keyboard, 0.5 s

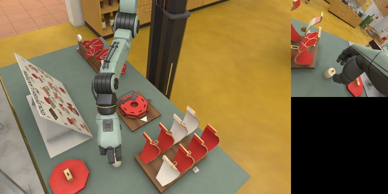R -74 705 377, 0 100 1, 11 1 -99, 46, tips 19 23 149, 31 89 150, 8 88 150, -13 48 79. Base. Camera 1584, 4 73 68, 100 -6 0

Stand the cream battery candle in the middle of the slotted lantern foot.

> f13 s2
